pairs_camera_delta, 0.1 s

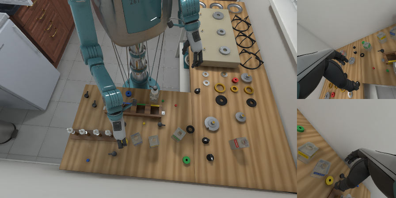R -121 175 707, -1 43 90, 7 90 -42, 74, tips 15 2 124, 24 91 126, 6 91 125. L 201 -198 714, -1 43 90, -48 -79 37, 74, tips 15 -2 125, 24 -91 126, 6 -91 125. Base. Camera 893, 1 -43 -90

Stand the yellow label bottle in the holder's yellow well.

R: position x=-2 y=+0 z=+0 rotation rx=+0.0 ry=+0.1 rz=+0.0 grip=-1 thumb thumb_x=+1 thumb_y=+0 thumb_z=+0 index index_x=+0 index_y=-1 index_z=-1 middle middle_x=+0 middle_y=+0 middle_z=+0 | L: position x=-3 y=-1 z=+0 rotation rx=+0.0 ry=+0.1 rz=+0.0 grip=+1 thumb thumb_x=+0 thumb_y=+0 thumb_z=+0 index index_x=+0 index_y=+0 index_z=+0 middle middle_x=+1 middle_y=+0 middle_z=+0 | base forward=+19 left=+31 turn_left=+5.2
